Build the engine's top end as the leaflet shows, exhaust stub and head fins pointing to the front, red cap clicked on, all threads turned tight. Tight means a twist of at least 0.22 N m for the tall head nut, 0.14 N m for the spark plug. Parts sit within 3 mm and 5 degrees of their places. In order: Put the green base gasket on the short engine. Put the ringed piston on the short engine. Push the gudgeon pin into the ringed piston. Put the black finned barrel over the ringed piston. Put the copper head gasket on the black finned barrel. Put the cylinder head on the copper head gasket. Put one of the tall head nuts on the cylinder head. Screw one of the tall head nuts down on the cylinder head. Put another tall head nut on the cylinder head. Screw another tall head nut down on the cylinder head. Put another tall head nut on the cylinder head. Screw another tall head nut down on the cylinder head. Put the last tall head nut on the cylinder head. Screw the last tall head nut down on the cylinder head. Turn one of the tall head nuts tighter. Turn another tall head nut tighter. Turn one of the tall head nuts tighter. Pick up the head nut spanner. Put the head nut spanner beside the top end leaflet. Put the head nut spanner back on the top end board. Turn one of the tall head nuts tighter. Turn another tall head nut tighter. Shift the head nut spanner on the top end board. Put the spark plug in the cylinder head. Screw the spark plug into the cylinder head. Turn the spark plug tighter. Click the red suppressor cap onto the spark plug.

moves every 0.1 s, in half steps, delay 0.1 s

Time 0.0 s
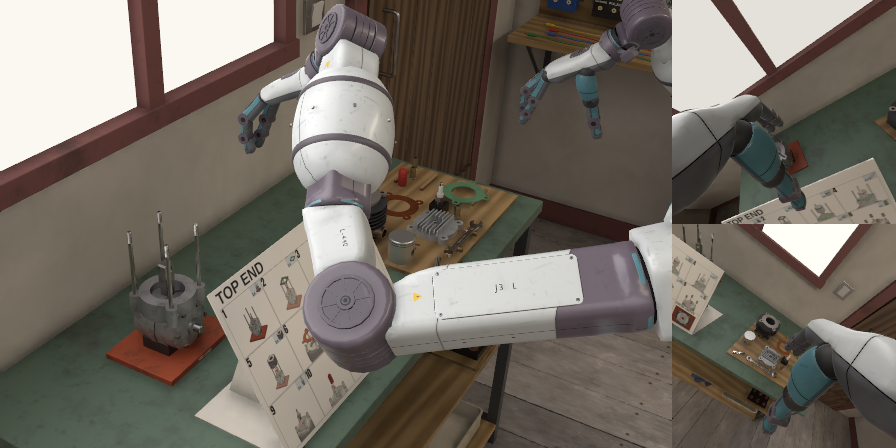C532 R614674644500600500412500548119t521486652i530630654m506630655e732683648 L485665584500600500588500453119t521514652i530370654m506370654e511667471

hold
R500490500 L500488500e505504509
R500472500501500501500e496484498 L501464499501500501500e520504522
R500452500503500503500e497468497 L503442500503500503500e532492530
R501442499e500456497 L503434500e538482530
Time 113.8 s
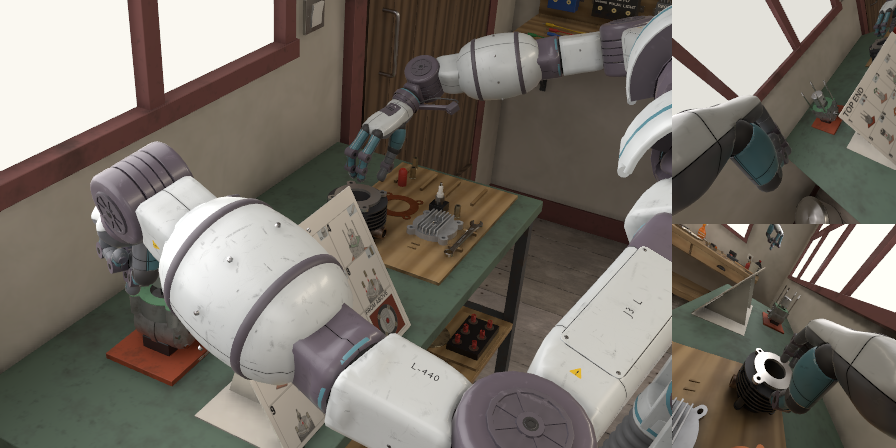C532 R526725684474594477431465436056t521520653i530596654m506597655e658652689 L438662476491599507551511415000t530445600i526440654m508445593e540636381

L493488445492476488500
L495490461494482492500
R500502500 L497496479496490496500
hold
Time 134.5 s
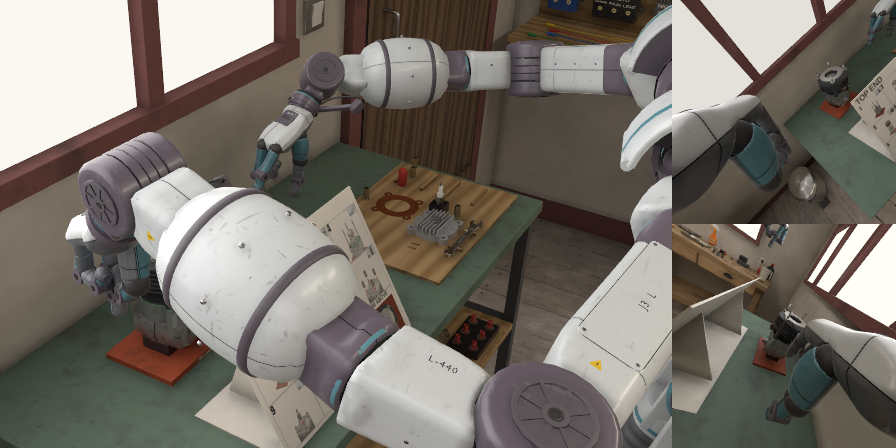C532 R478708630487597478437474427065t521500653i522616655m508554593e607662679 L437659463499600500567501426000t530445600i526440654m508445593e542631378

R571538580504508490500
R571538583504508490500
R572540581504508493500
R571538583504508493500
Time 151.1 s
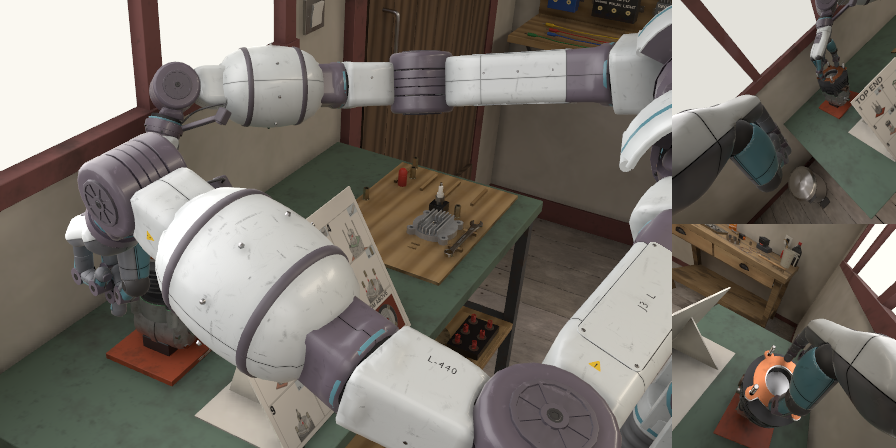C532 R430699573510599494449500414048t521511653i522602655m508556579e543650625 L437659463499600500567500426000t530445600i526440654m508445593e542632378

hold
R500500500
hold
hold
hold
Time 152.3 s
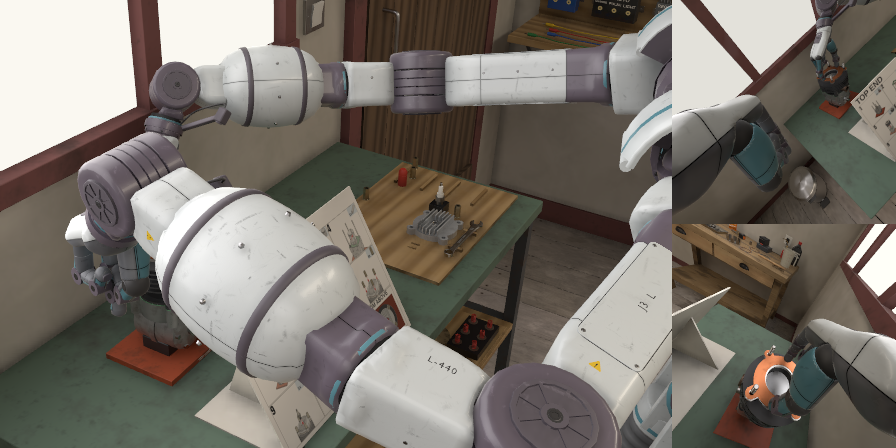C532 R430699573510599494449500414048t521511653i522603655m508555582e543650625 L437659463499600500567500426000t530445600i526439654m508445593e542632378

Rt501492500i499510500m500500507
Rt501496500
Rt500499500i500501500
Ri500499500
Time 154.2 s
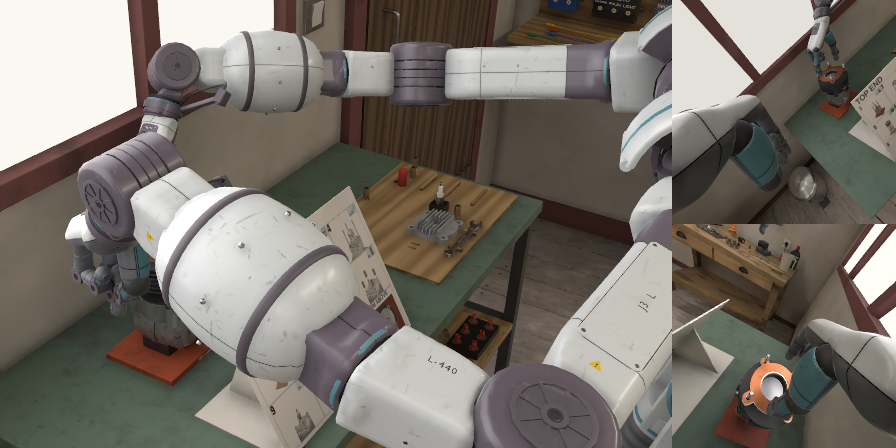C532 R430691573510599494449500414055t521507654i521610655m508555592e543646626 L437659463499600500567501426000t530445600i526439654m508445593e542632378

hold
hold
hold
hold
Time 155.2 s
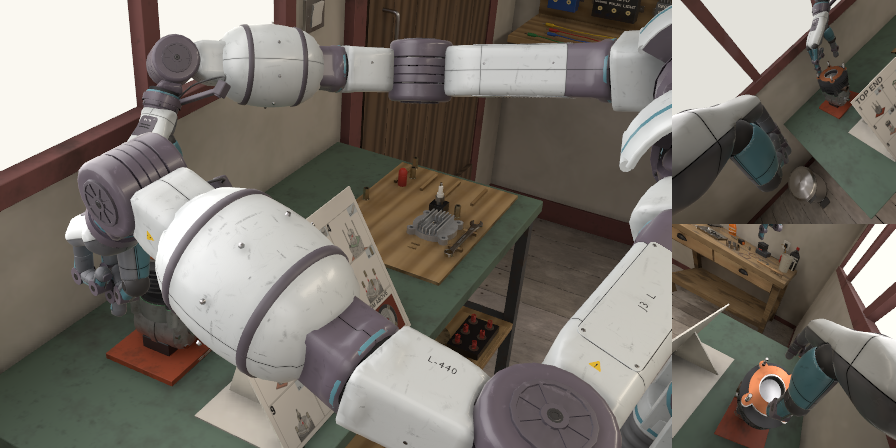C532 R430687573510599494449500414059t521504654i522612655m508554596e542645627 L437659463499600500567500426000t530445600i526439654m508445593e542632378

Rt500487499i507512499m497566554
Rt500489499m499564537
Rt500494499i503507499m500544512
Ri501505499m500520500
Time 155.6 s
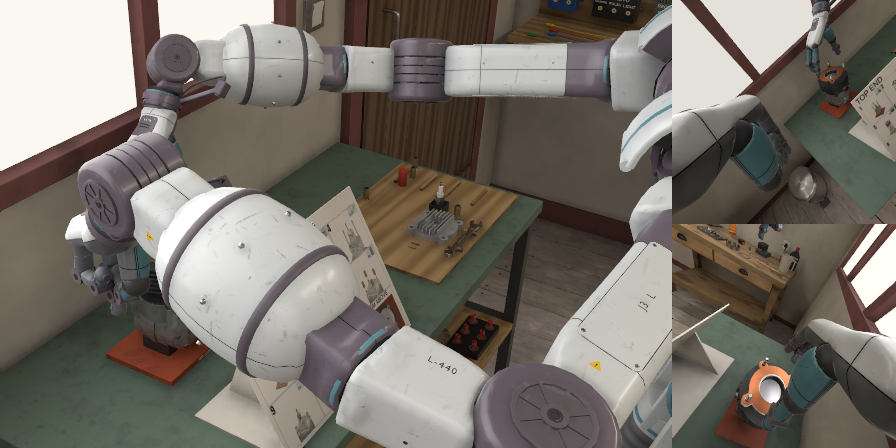C532 R430687573510599494449500414112t521488652i529626654m506615655e542645627 L437659463499600500567500426000t530445600i526439654m508445593e542632378

Rm500511500
hold
R500496500t500501500i500496501m500496500
R500470500t500505501i500492501m500490499
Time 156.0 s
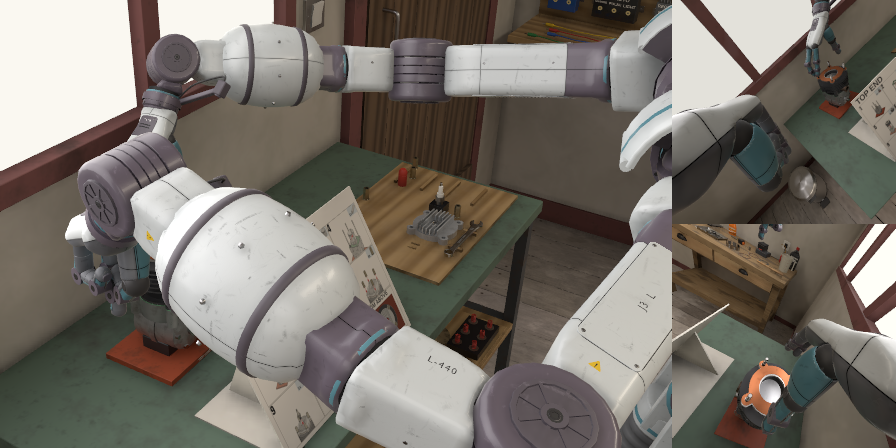C532 R430687573510599494449500414119t521486652i530630653m506630655e542645627 L437659463499600500567500426000t530445600i526439654m508445593e542632378

R503442503t500508502i500490501m500489500
R521428516501506501500t500510501i500490500m500490500e516466542
R544440532501514501500t500511501i500490500m500490501
R567480552501522501500t500511500i500489500m500489500
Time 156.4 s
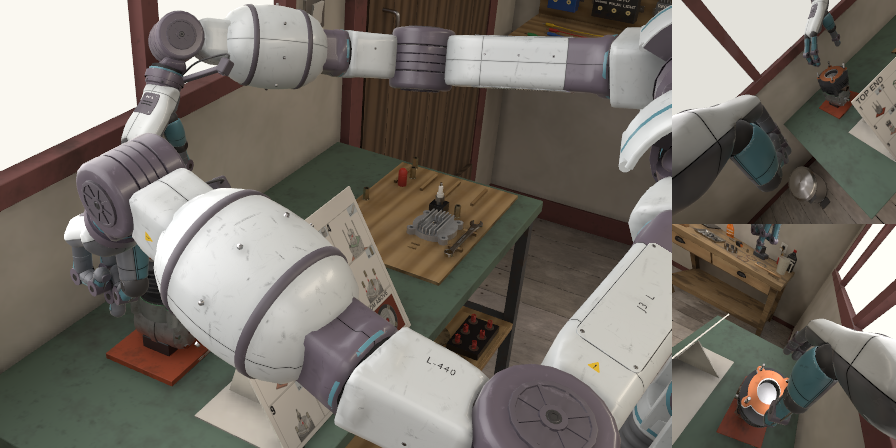C532 R433676575509599494446500416101t521496654i530617655m506616654e543640630 L437659462499600500567501426000t530445600i526439654m508445593e542631378

R581520565500526500500t500510500i500489500m500489500
R586544572501528499500t500510500i500490500m500495500
R584544568501530499500t500510500i500496500m500495500e599526599
R584542565500530500500t500499500m500499500e601518591
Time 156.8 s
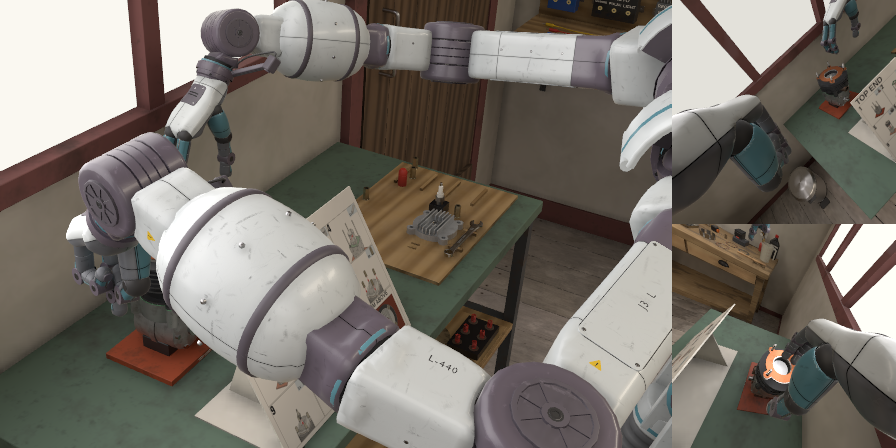C532 R447678586508600494433501426078t521507654i529605655m506606655e560645652 L437659463499600500567501426000t530445600i526439654m508445593e542632378

R587542565500528500500t500503500i500496500m500496500e604516582
R586544566501528499500t500499500i500499500m500499500
R586546566501528499500t500503500i500499500m500498500
R584544568503528500500t500503500
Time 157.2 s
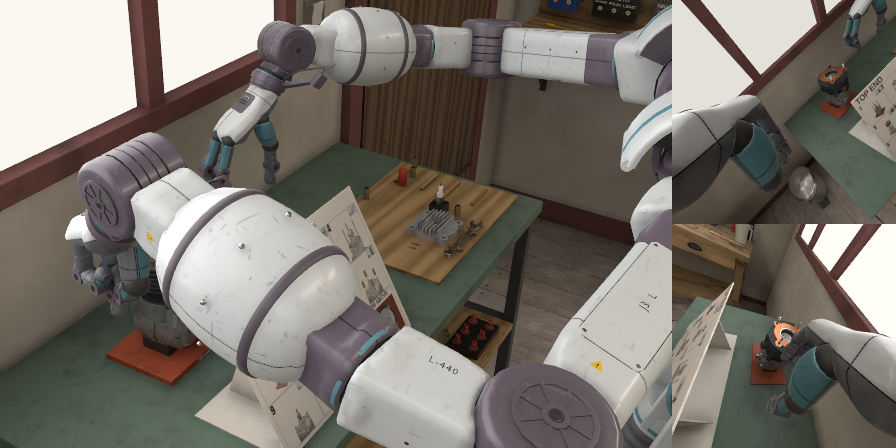C532 R467689602506600494417502444071t521511654i529602655m506603655e581648670 L437659463499600500567501426000t530445600i526439654m508445593e542631378

R584544568503528500500t500507499i500494499m500497499
R584542565503528500500t500499500i501500500m499500500
R584544565501530499500t500500499i500501500m500501500e606496544
R584542565500530500500t500498500e605490538
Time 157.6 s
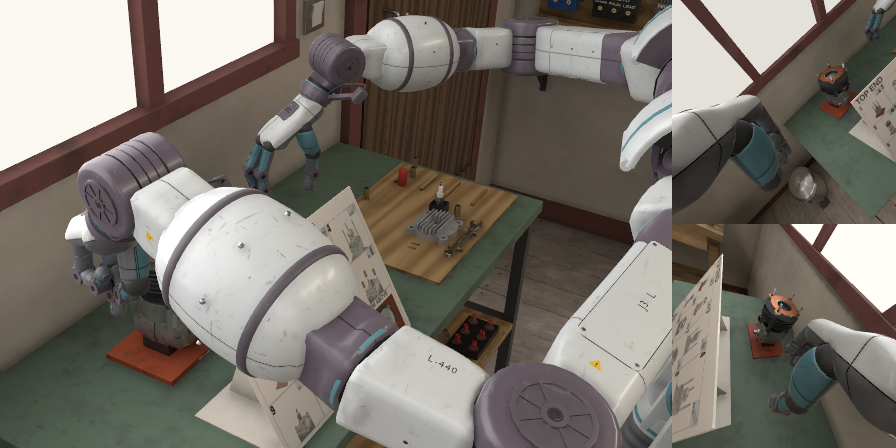C532 R485698616504600495407502463066t521514653i530600654m506601654e603650681 L437659463499600500567501426000t530445600i526439654m508445593e542631378

R584544568503528500500i500501500
R586544566503528500500
R584544565503528500500
R584544565503528500500
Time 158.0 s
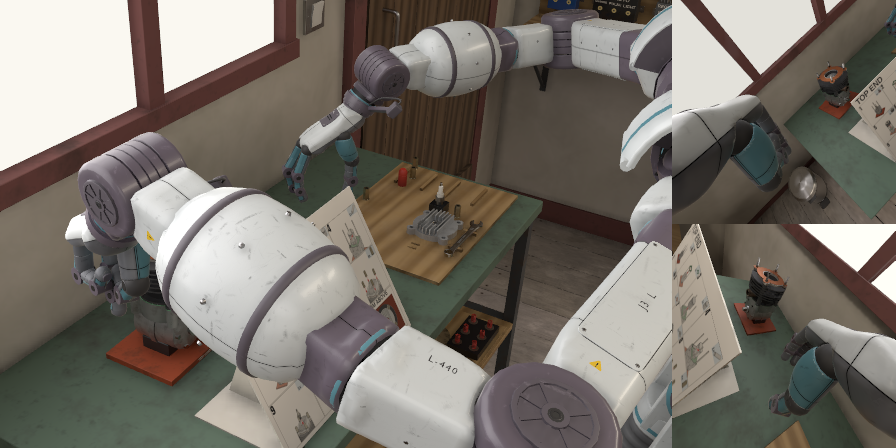C532 R500706628502600495402501481069t521513653i530602655m506603655e625649689 L437659463499600500567501426000t530445600i526439654m508445593e542631378

R584544565503528500500
R586544566503530500500
R583542566503530500500
R583544566503528500500
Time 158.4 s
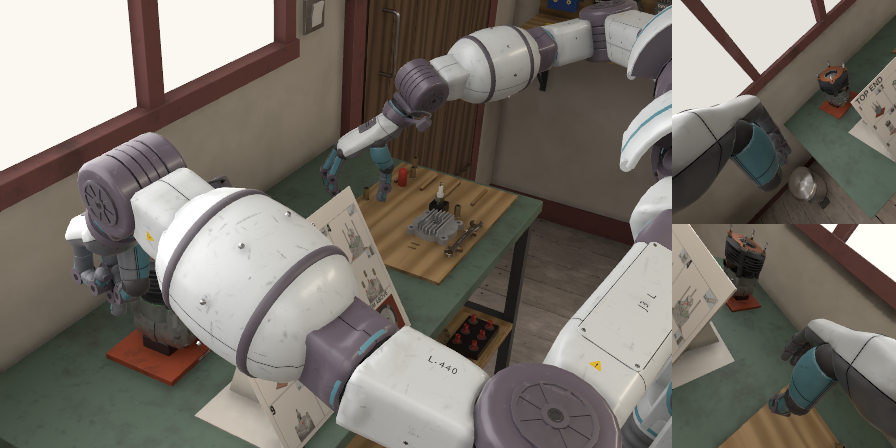C532 R520716644501600497400501505069t521513653i530602655m506603654e646645692 L437659463499600500567501426000t530445600i526439654m508445593e542631378

R584544565503528500500
R586544566503528500500
R584542565503530500500
R584544565503530500500
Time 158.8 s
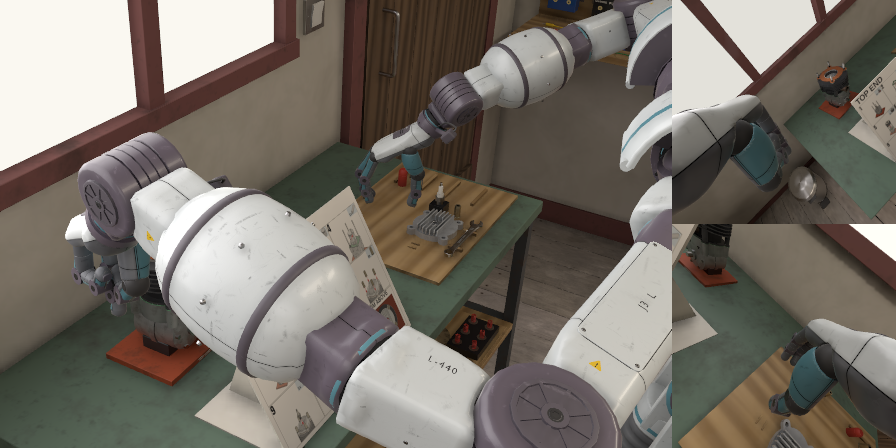C532 R535724656500600498403500523069t521513653i530602655m506603655e664637692 L437659463499600500567501426000t530445600i526439654m508445593e542631378

R584544565503528500500
R584544565503528500500
R578540562503528500500
R562534550501522499500
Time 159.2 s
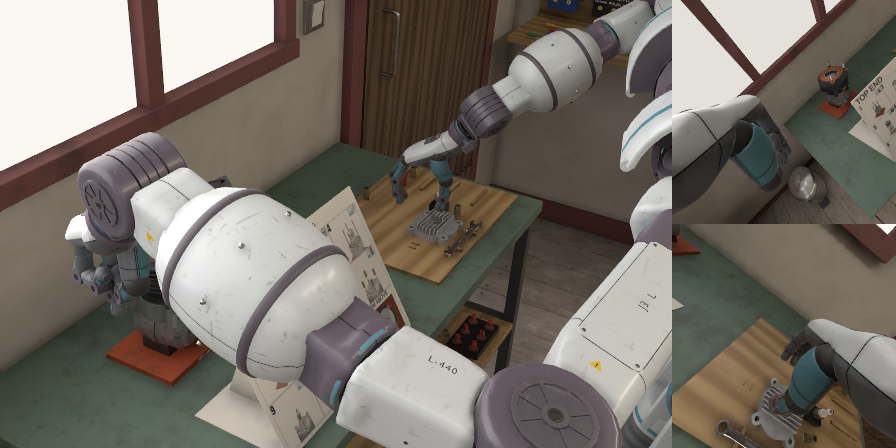C532 R555734672499600500411499545069t521513653i530602655m506603654e676629690 L437659463499600500567501426000t530445600i526439654m508445593e542631378

R546524536501516499500
R525514520
hold
hold
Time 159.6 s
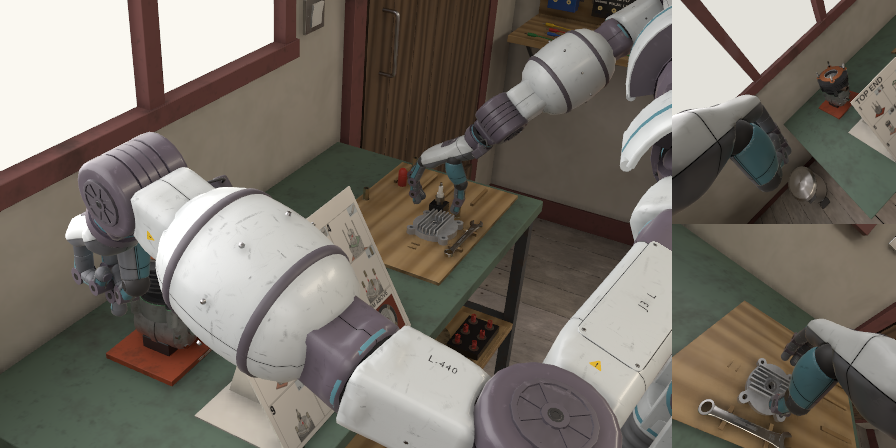C532 R563738679499600501416499554069t521513653i530602655m506603654e681624689 L437659463499600500567501426000t530445600i526439654m508445593e542632378

hold
hold
R500520497500502500500
R500538494
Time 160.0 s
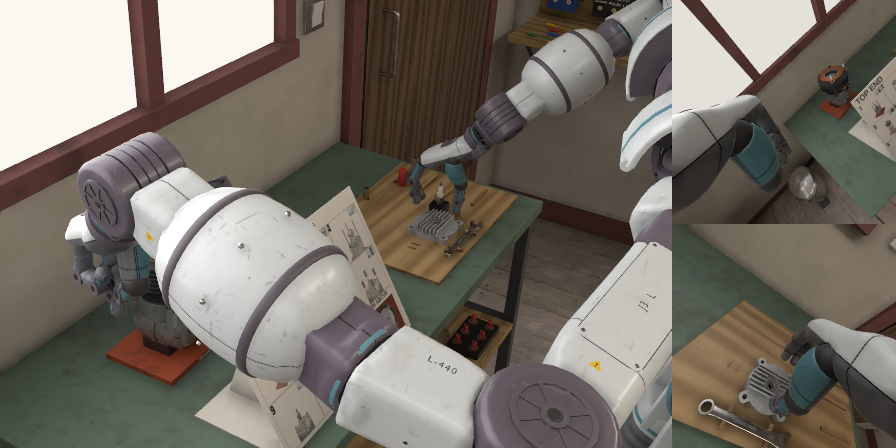C532 R563739679499600501416499554069t521513653i530602655m506603654e680624689 L437659463499600500567501426000t530445600i526439654m508445593e542631378

R500542494
R499532499
R500528500
R501524499
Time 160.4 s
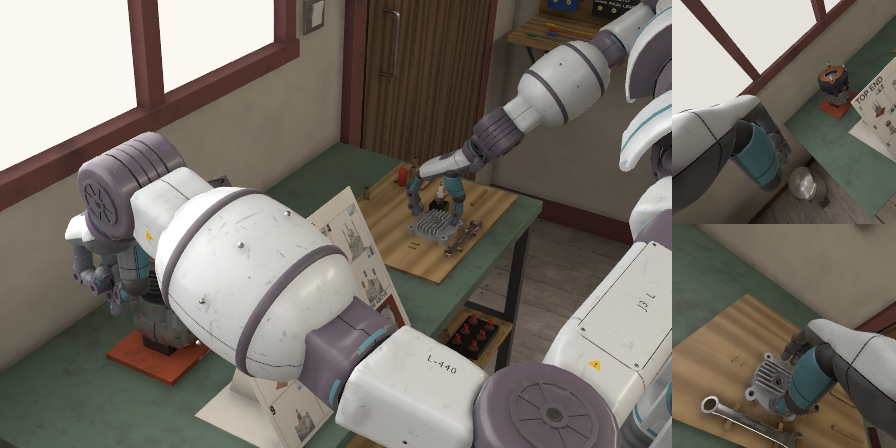C532 R563747678500600501416499554069t521513653i530602655m506603654e678628690 L437659463499600500567500426000t530445600i526439654m508445593e542632378

R501514499
R500506500
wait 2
Rt500504500i500496500m500497500
Rt500507500i500493500m500493500
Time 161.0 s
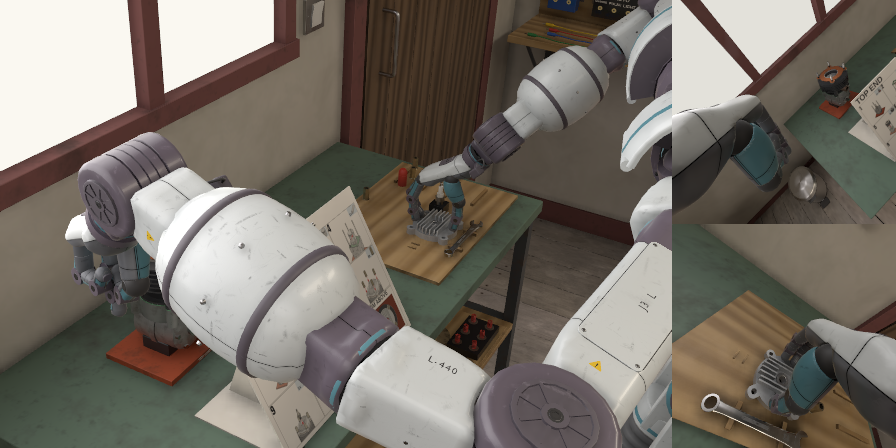C532 R563749678499600501416499554069t521513653i530602655m506602654e677630690 L437659463499600500567501426000t530445600i526439654m508445593e542631378

Rt500511500i500490500m500490500
Rt500512500i500489500m500489500
Rt500511500i500488500m500489500
Rt500501500i500494500m500498500
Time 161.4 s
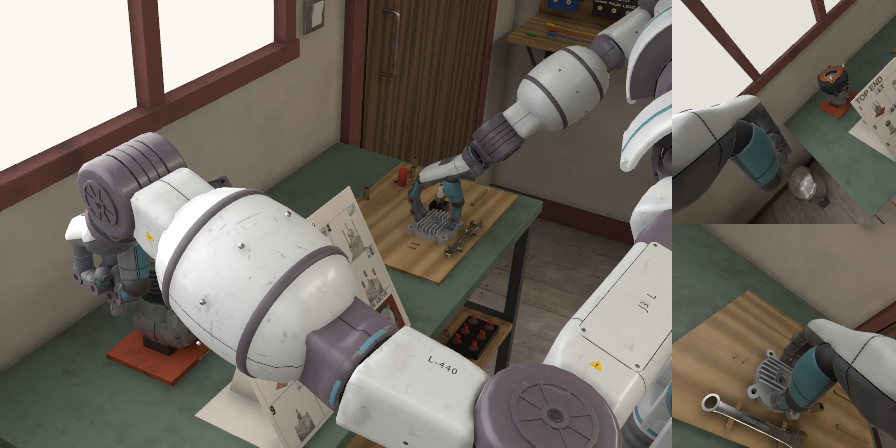C532 R563749678499600501416499554051t521521653i530593655m506593654e677630690 L437659463499600500567501426000t530445600i526439654m508445593e542631378

Rt501509499i500494499m500498499
Rt502522495i500488496m500494497
Rt503532492i500482495m500491497
hold
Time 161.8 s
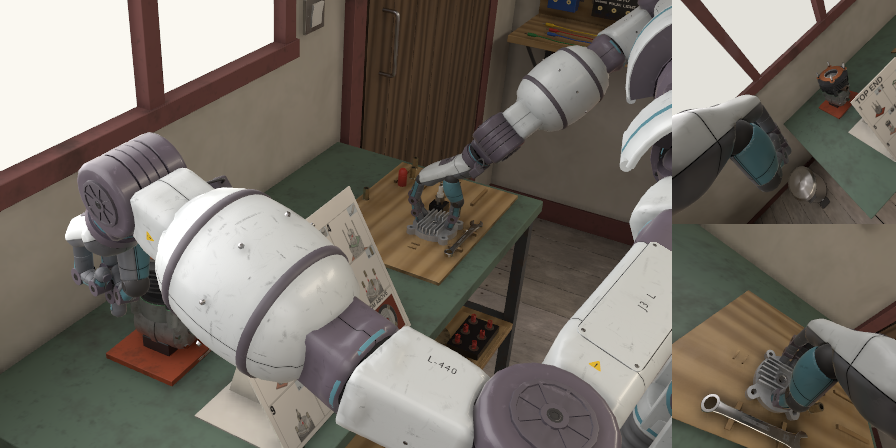C532 R563749678499600501416499554048t522523653i530591654m506592654e677630690 L437659463499600500567500426000t530445600i526439654m508445593e542632378

Rt502532492i499478495m500487497
Rt502531492
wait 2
R500494500
R499484499
R496468499
R491458495500496500500
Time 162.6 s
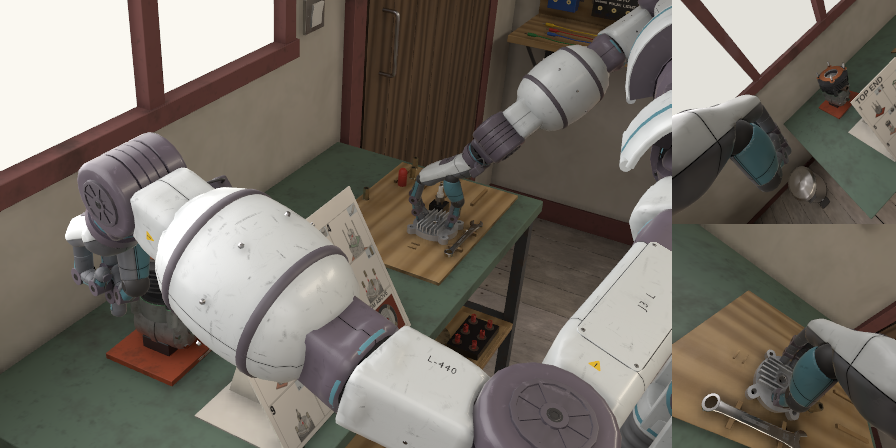C532 R563748678500600501416499554047t521524653i529590654m506591655e677630690 L437659463499600500567500426000t530445600i526439654m508445593e542632378

R476452479500490500500
R455454463500484500500
R436456451500478500500
R426458445500474500500
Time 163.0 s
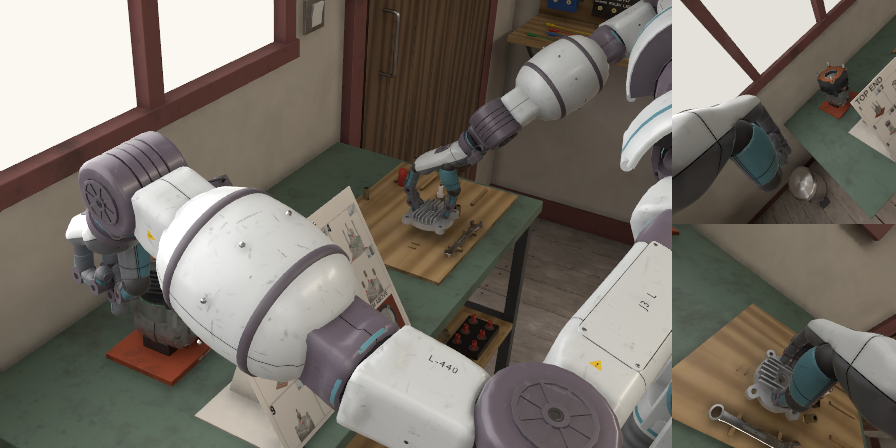C532 R559740675499600501414499550047t521523653i529590654m506591655e677628690 L437659463499600500567501426000t530445600i526439654m508445593e542631378

R422454441500474500500e454532507
R423454439500474500500e445528507
R423454439499472501500
R424458438499472501500
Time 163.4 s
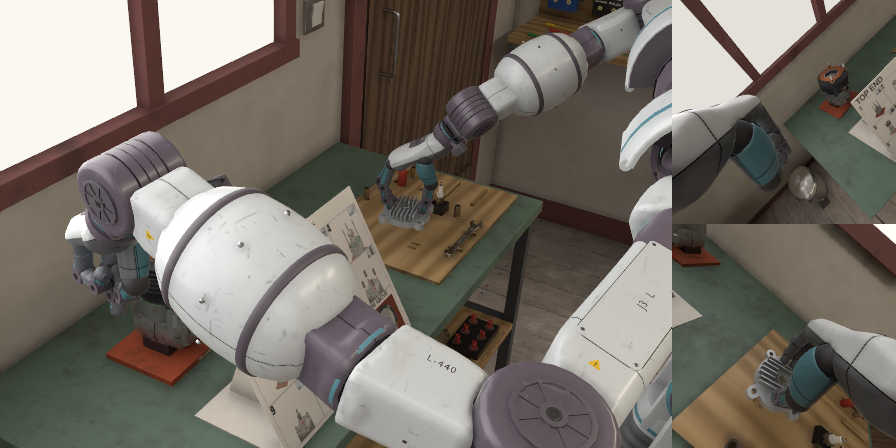C532 R544732663500600501406499534047t521523653i529590654m506591655e668635691 L437659463499600500567500426000t530445600i526439654m508445593e542631378

R423456439500472500500
R423456439500474500500
R423456439499474501500
R422456438499472501500
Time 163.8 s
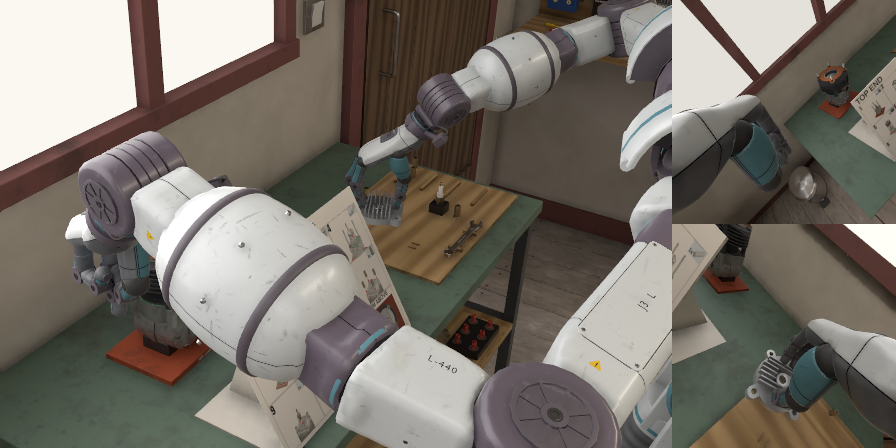C532 R526722648500600501401500512047t521523653i529590654m506591655e654642692 L437659463499600500567500426000t530445600i526439654m508445593e542632378

R423456439500472500500
R423454439500472500500
R423456439500474500500e410512489
R422456438499474501500e407508487
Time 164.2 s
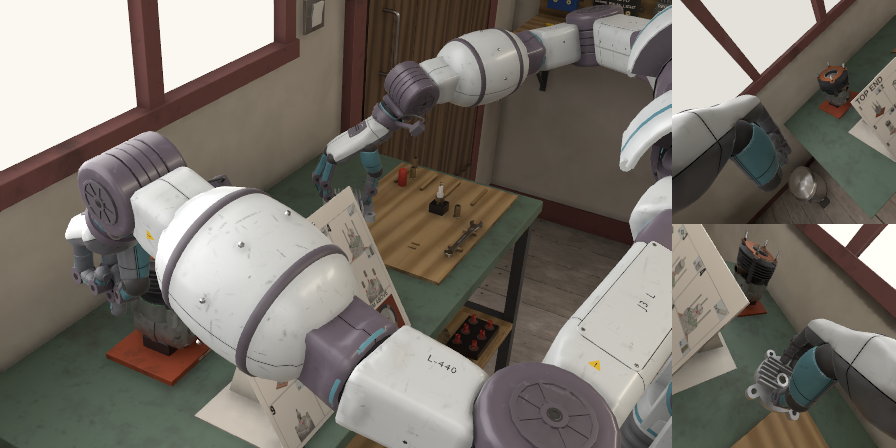C532 R510713635500600500400500492047t521523653i529590654m506591655e637648691 L437659463499600500567500426000t530445600i526439654m508445593e542632378

R423456439499474501500e408506482
R425456440500472500500e407506478
R423454439501472501500e405502474
R424458438501474501500e405502471
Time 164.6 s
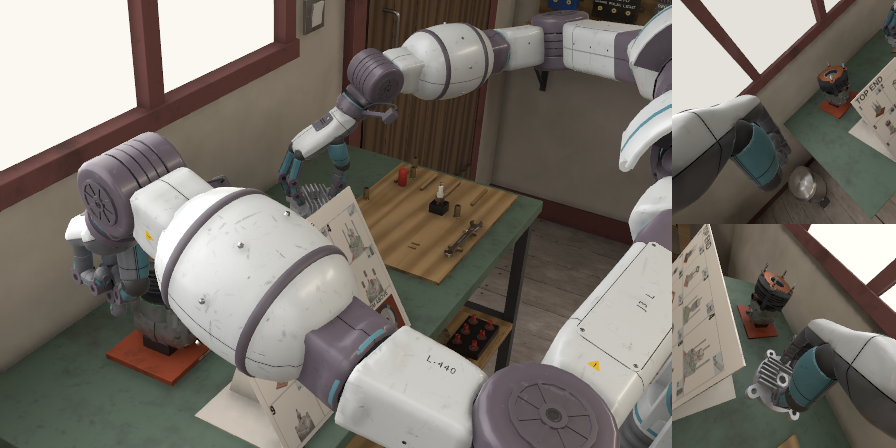C532 R494704622500600500404500472047t521523653i529590654m506591655e618649687 L437659463499600500567500426000t530445600i526439654m508445593e542632378

R423456439499474501500e406498467
R423454439499474501500e406494461
R423454439499472501500
R424458438500472500500
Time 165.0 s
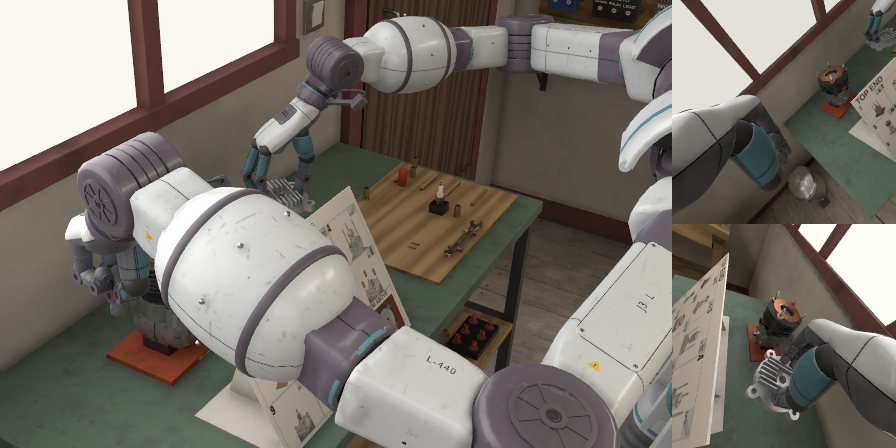C532 R478695610500600500411500454047t521523653i529590654m506591655e598649680 L437659463499600500567500426000t530445600i526439654m508445593e542632378

R423458439500474500500
R422454438500474503500
R423454439500474503500
R423456439501474501500e410476433
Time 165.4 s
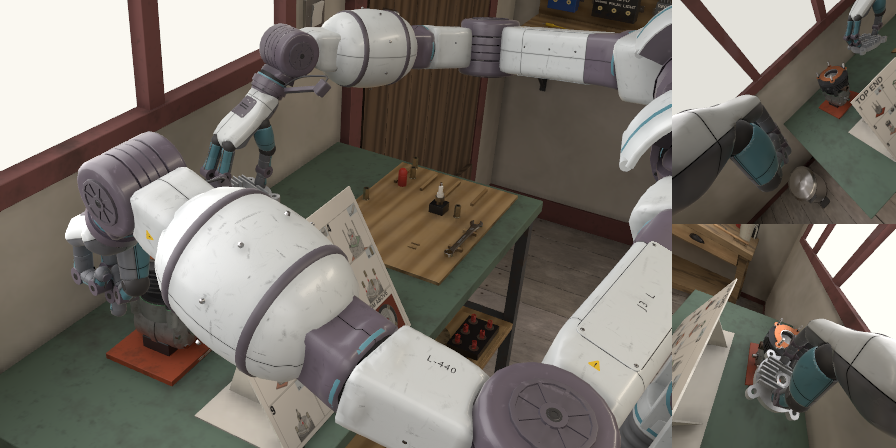C532 R463688598500600500421500439047t521523653i529590654m506591655e578647668 L437659463499600500567500426000t530445600i526439654m508445593e542631378

R423456439501474501500e410472427
R424456438500474500500e412472418
R426462439500474500500e416476411
R428470443501474501500e421476408
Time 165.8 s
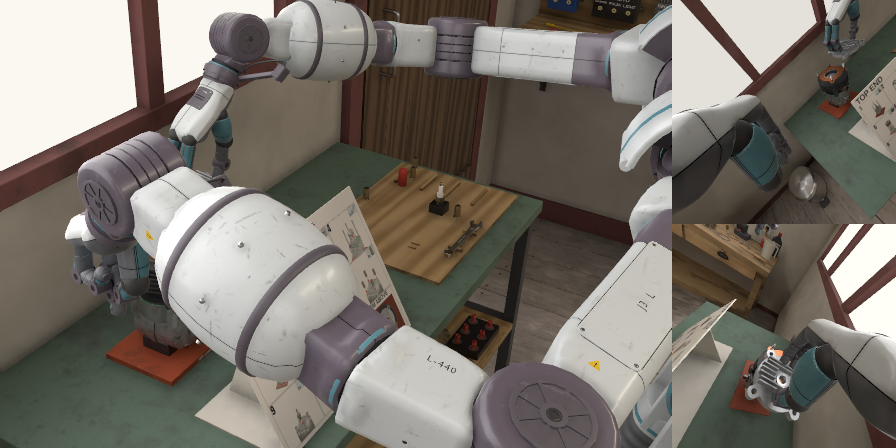C532 R445678584500600500436500423047t521523653i529590654m506591655e559643652 L437659463500600500567500426000t530445600i526439654m508445593e542632378

R441504452500480503500e439492421
R458538465500486503500e460510440
R479548484e481520470
R494536497501498501500e497516489
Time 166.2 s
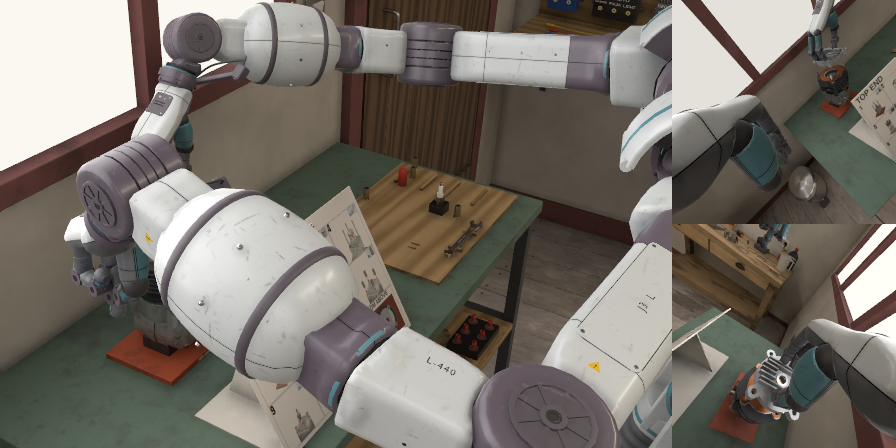C532 R433679573500600499449500414047t521523653i529590654m506591655e547641635 L437660462500600500567500426000t530445600i526439654m508445593e542631378

R503524503e501512499
R501512501e501506501
hold
R501502499
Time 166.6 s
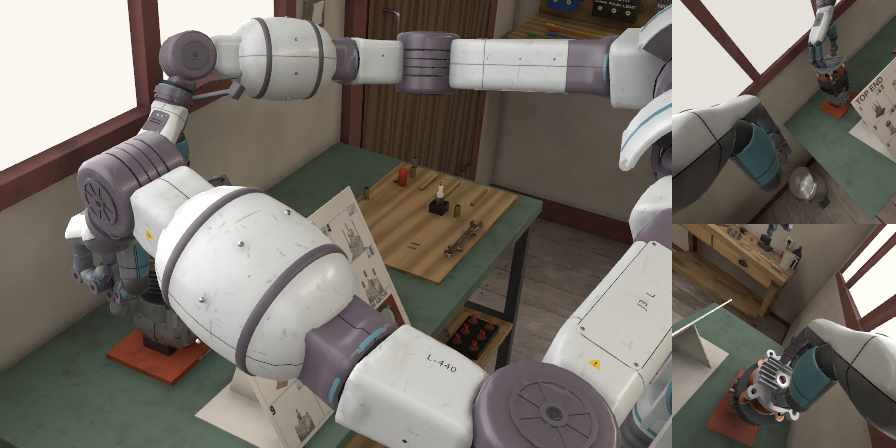C532 R432685573500600500450500414047t521523653i529590654m506591655e546644634 L437659463499600500567501426000t530445600i526439654m508445593e542631378

hold
Rt501532492i500479495
hold
hold
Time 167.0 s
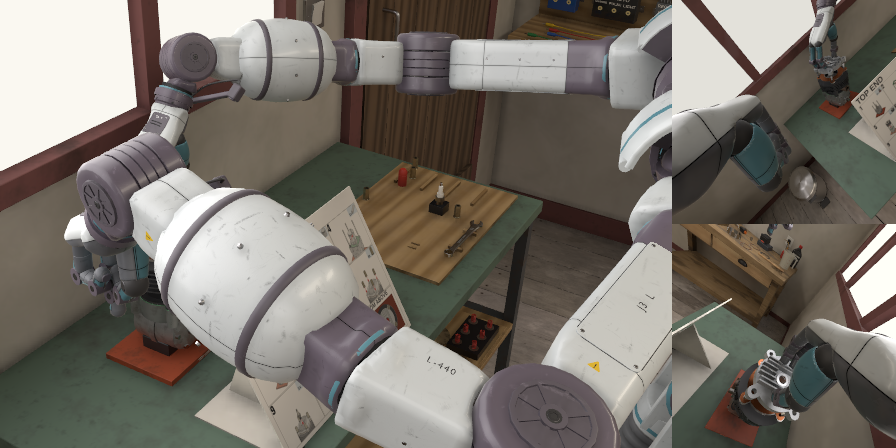C532 R432686573500600500450500414047t521523653i529590654m506591655e546644634 L437659463499600500567500426000t530445600i526439654m508445593e542632378

hold
hold
hold
R500502497500498500500
R500504497
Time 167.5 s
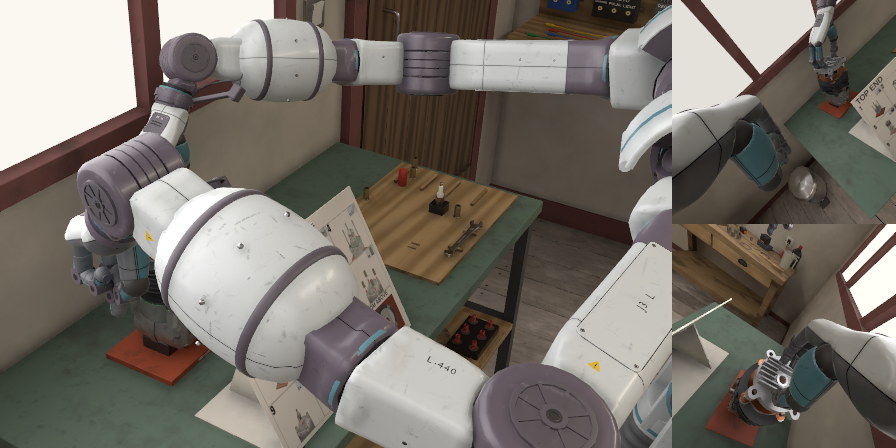C532 R432686573500600500450500414047t521523653i530590654m506591655e546644634 L437659463499600500567500426000t530445600i526439654m508445593e542632378

R499506499499498501500
R499506501
R501510501
R503510500
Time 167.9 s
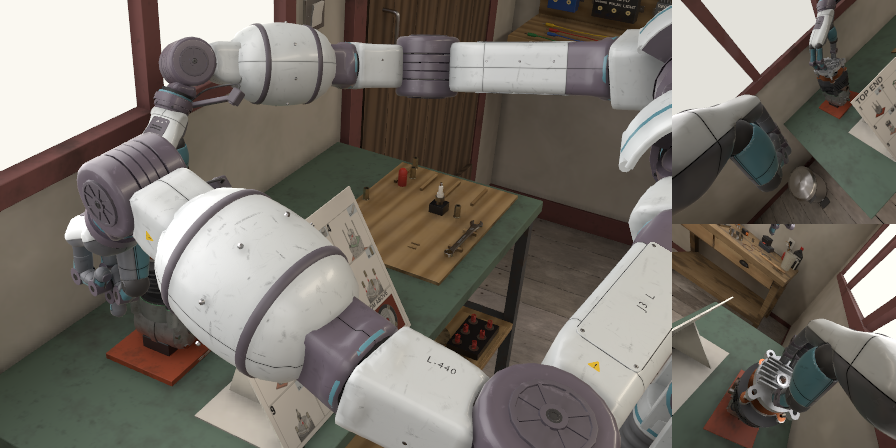C532 R431688572499600499451499413047t520523653i530590654m506591655e546645634 L437659463499600500567500426000t530445600i526439654m508445593e542632378

R500508500
R500506500
hold
hold
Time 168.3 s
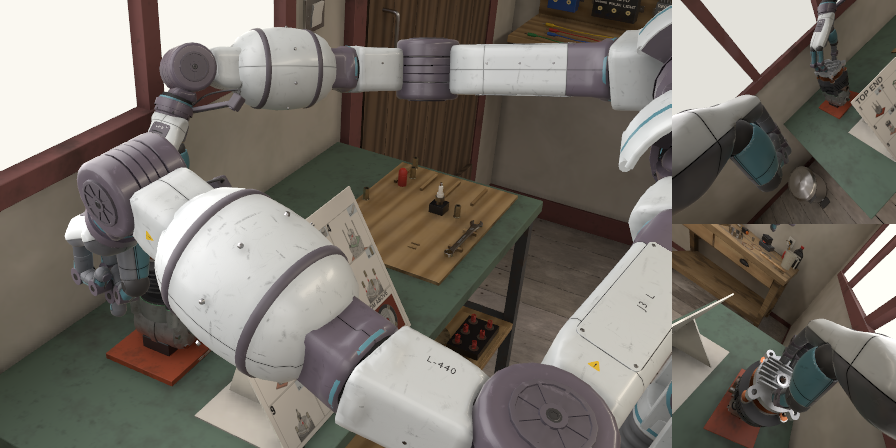C532 R431690573499600499451499413047t520523653i530590654m506591655e546647633 L437659463499600500567500426000t530445600i526439654m508445593e542632378

R501496499
hold
hold
R501504499
R501514499
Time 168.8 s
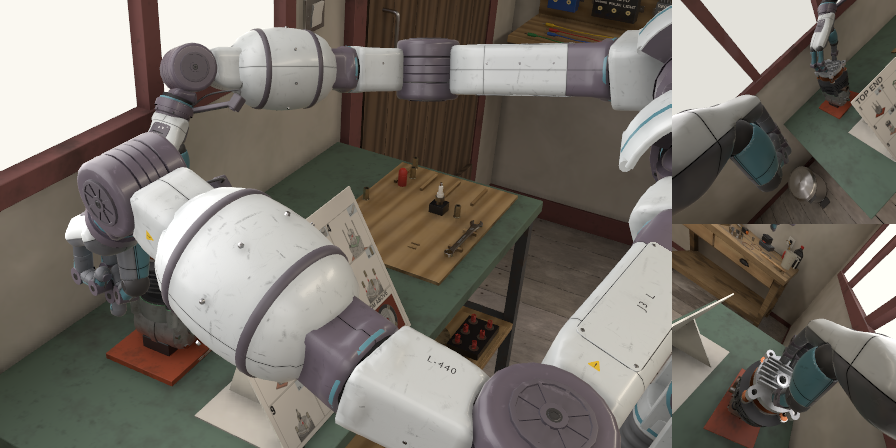C532 R432690573499600500451499413047t521523653i530590654m506591655e547647633 L437659463499600500567500426000t530445600i526439654m508445593e542632378

R501520499
R500516500
R500508500501500501500
hold
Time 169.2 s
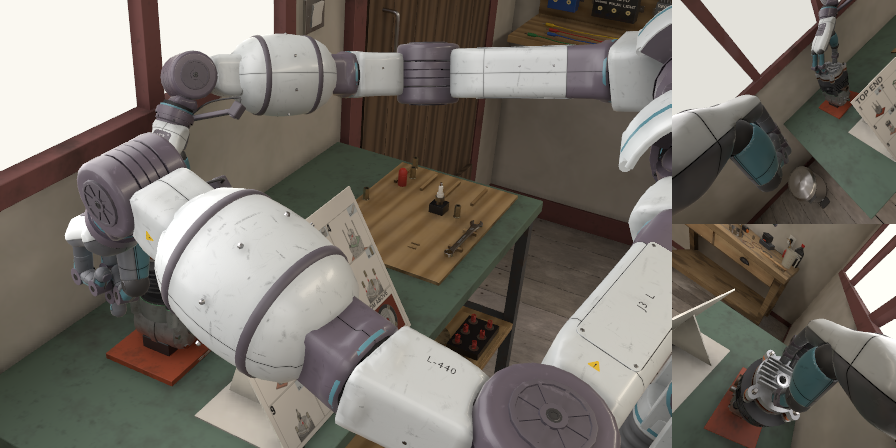C532 R432693572499600500451499413047t521523653i530590654m506591655e547649633 L437659463499600500567500426000t530445600i526439654m508445593e542632378

hold
hold
hold
R501500499
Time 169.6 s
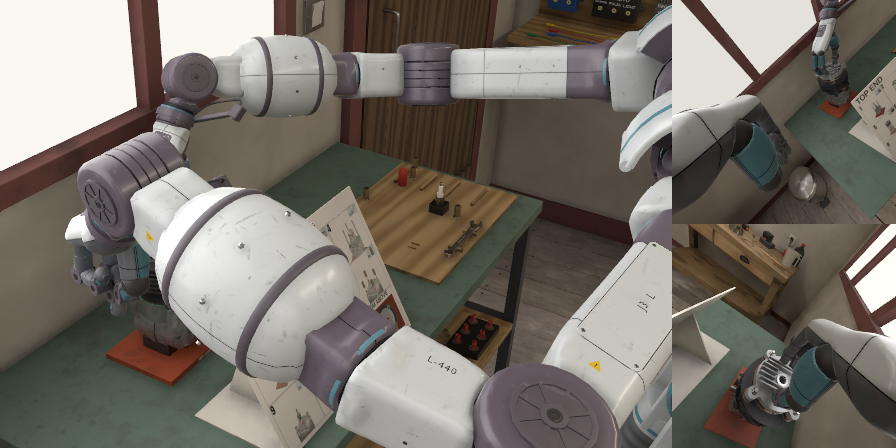C532 R431694573499600500450499413047t520523653i530590654m506591655e547649633 L437659463499600500567500426000t530445600i526439654m508445593e542632378

R501504499t503532492i500480495
R500506500
R500504500
hold
